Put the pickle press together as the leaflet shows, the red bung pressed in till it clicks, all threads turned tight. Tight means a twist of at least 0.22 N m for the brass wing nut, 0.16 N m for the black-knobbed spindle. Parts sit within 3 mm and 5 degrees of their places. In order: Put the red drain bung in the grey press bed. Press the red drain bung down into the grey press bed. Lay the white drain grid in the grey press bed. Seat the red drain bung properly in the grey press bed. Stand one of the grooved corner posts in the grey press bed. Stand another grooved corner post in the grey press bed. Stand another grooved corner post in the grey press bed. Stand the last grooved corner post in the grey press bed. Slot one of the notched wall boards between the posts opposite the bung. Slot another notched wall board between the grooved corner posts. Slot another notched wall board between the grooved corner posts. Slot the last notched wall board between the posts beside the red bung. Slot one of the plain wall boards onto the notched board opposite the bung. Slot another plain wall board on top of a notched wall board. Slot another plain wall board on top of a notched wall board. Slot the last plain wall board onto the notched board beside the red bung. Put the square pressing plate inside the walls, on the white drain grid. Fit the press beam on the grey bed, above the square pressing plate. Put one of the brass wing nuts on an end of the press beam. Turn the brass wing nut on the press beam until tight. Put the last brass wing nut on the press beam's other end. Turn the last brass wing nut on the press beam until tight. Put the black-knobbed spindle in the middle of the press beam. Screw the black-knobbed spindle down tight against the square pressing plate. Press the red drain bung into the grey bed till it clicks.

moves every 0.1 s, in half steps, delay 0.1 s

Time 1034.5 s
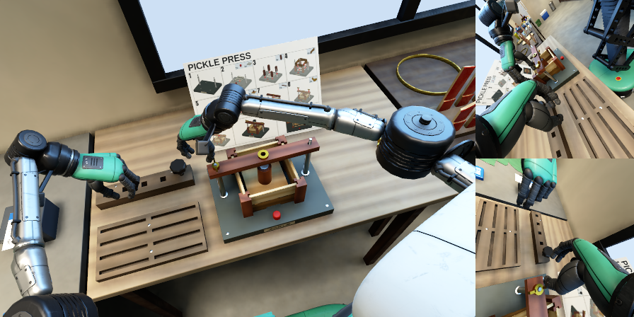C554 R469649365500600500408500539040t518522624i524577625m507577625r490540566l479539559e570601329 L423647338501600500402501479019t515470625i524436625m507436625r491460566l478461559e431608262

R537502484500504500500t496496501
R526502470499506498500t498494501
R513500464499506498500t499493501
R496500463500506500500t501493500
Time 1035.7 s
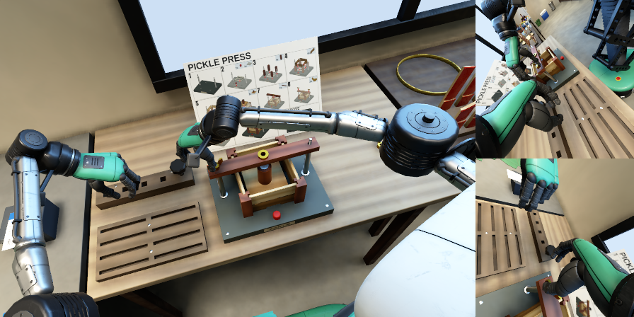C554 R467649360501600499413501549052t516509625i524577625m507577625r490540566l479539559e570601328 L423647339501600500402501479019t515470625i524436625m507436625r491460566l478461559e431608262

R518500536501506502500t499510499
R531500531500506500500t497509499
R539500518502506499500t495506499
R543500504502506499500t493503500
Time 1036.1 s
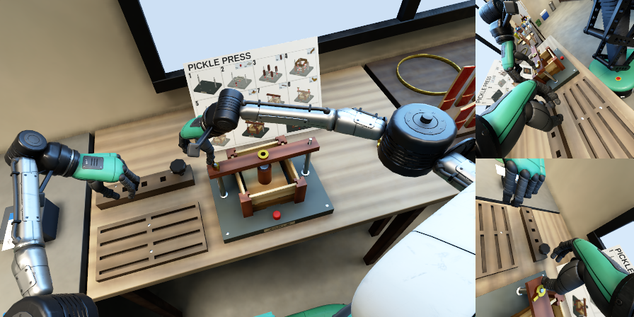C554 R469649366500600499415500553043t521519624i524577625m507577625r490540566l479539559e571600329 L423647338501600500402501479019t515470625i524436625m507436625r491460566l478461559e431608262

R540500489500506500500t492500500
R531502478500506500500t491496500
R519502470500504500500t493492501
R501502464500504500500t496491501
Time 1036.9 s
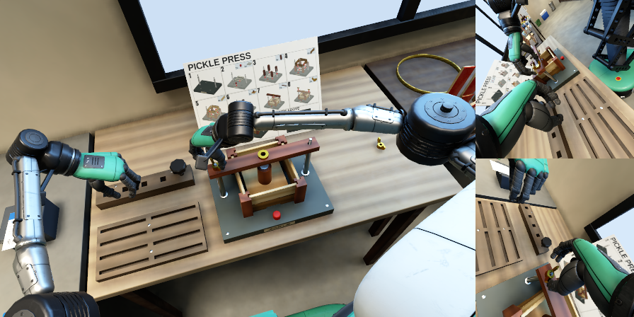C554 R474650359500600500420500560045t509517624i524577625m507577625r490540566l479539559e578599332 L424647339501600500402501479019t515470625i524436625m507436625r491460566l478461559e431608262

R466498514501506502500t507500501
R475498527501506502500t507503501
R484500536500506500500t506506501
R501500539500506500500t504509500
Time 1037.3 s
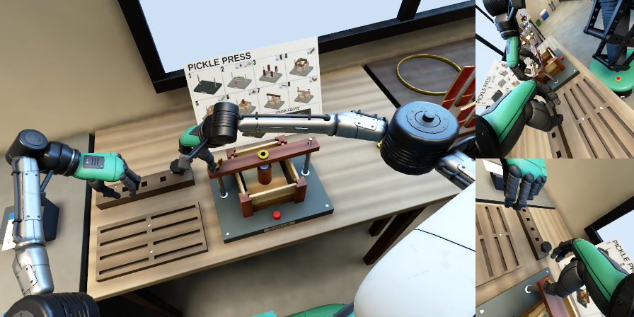C554 R468650361500600500423500563052t514509625i524577625m507577625r490540566l479539559e570600329 L424647339501600500402501479019t515470625i524436625m507436625r491460566l478461559e431608262

R516500537t501510500
R531500531501506502500t498510499
R540500520502506499500t496508499
R544500506502506499500t493506499
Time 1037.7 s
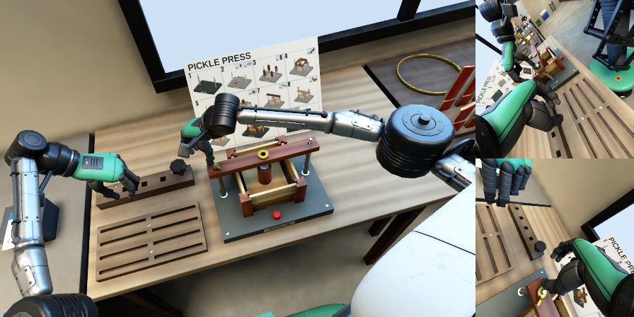C554 R469650367500600499425500566046t522516625i524577625m507577625r490540566l479539559e570600329 L423647338501600500402501479019t515470625i524436625m507436625r491460566l478461559e431608262

R540500492502506499500t491502499
R531502478500506500500t490498500
R521502469500504500500t491495500
R505502462500504500500t495492501
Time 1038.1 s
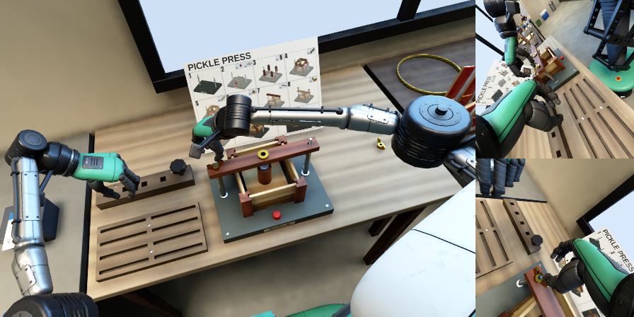C554 R476650366500600500428500570035t516526623i524577625m507577625r490540566l479539559e578600333 L423648339501600500402501479019t515470625i524436625m507436625r491460566l478461559e431608262

R490500464500506500500t498491501
R473500472499506498500t501492501
R464500484499506498500t503493501
R462500500500504500500t505495501
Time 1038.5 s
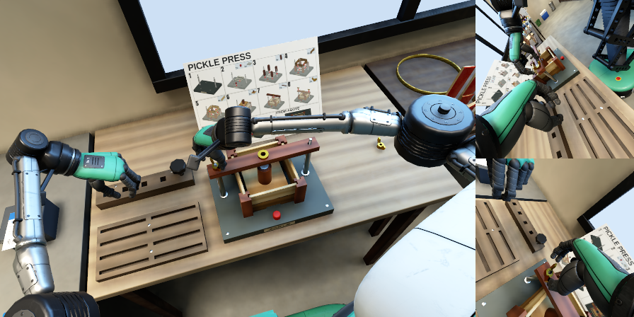C554 R475650360500600500431500572043t509518624i524577625m507577625r490540566l479539559e577600332 L424647339501600500402501479019t515470625i524436625m507436625r491460566l478461559e431608262

R465500512501506502500t506498501
R475498525501506502500t507501500
R486498534500506500500t506505500e473494484
R501498539500506500500t505507500
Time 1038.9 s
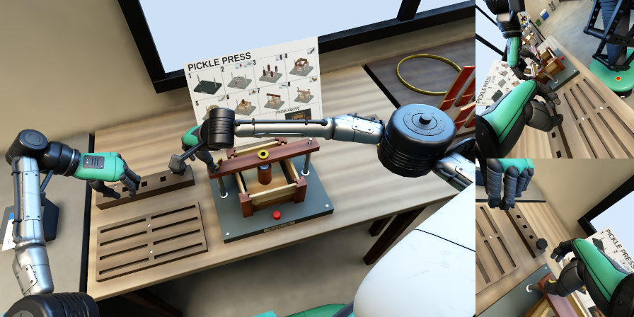C554 R469650361500600500434501575052t513510625i524577625m507577625r490540566l479539559e569600328 L423647339501600500402501479019t515470625i524436625m507436625r491460566l478461559e431608262

R514498538501506502500t503509500
R528500530503506501500t500510499
R537500522502506499500t497509499
R542500507500506500500t495507499
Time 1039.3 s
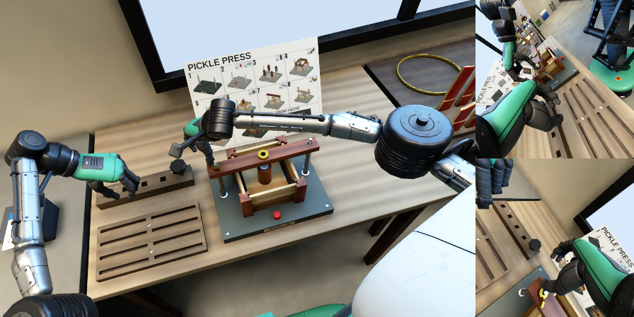C554 R470650368500600500437500578047t521515625i524577625m507577625r490540566l479539559e569599328 L423647338501600500402501479019t515470625i524436625m507436625r491460566l478461559e431608262

R543502494500506500500t491506500
R535502481500506500500t490502500
R524504471501506497500t489497500
R508504464499504498500t490493500
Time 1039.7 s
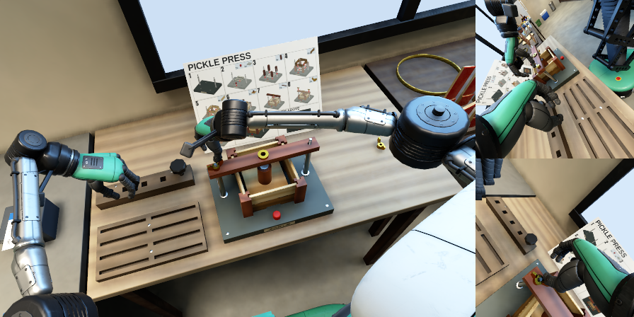C554 R477650366499600500441500580035t520527623i524577625m507577625r490540566l479539559e576599332 L423648339501600500402501479019t515470625i524436625m507436625r491460566l478461559e431608262

R491502463499504498500t495491501e492492495
R476500473500504500500t499491501
R469500484500504500500t502492501
R478500495500504500500t504494501
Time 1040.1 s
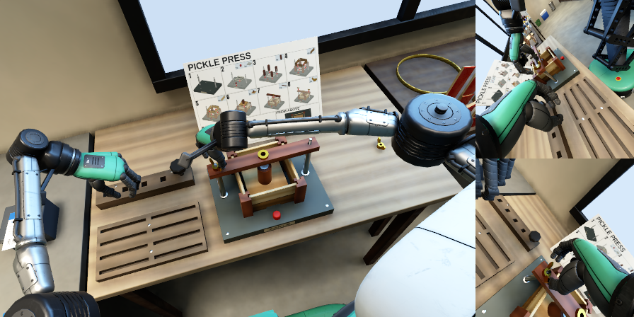C554 R476650361500600500443500582041t508520624i524577625m507577625r490540566l479539559e575598331 L424647339501600500402501479019t515470625i524436625m507436625r491460566l478461559e431608262

Rt506496501
Rt507498501
Rt507500500
R496498498t507502500
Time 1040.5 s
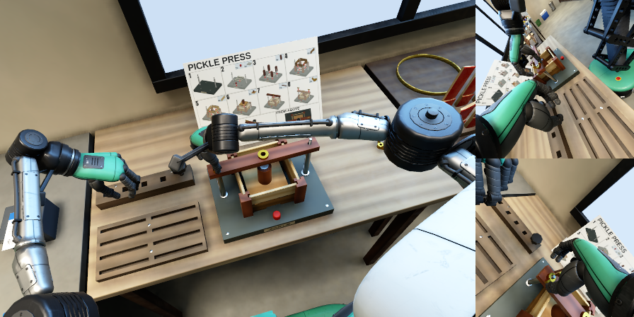C554 R474650360500600500445500583048t510513625i524577625m507577625r490540566l479539559e572598330 L423647339501600500402501479019t515470625i524436625m507436625r491460566l478461559e431608262

R487498498t507503500
R478498502t507504500
R475498509t508505500
R476498515t510508500
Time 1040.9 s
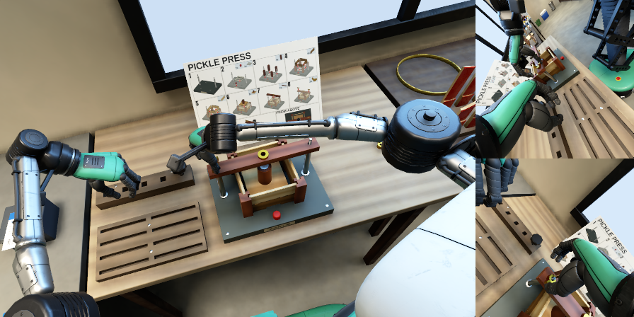C554 R472650360501600500445500583051t511511624i524577625m507577625r490540566l479539559e570598329 L424647339501600500402501479019t515470625i524436625m507436625r491460566l478461559e431608262

R482498520t511512500
R487498525t512517500
R490498525t512522499
R491498524t511527499
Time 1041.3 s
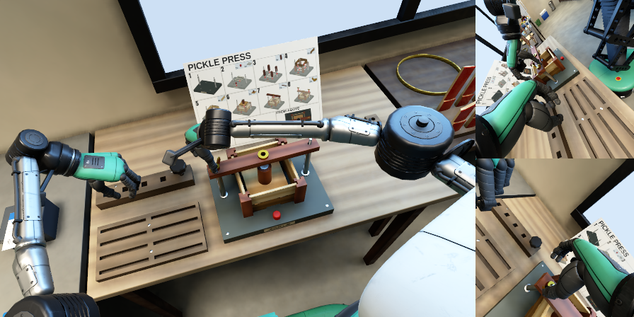C554 R470650363501600500444501583061t512501624i524577625m507577625r490540566l479539559e567599327 L424647338501600500402501479019t515470625i524436625m507436625r491460566l478461559e431608262

R492498521t509532498
Rt508535497
Rt507539496
Rt506542495
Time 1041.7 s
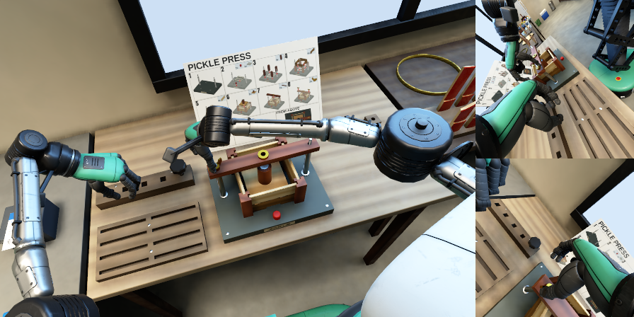C554 R470650365501600500444501583062t517499624i524577625m507577625r490540566l479539559e566599326 L424647338501600500402501479019t515470625i524436625m507436625r491460566l478461559e431608262

Rt506545493
Rt506547492
R492498514
R494498509t504541491
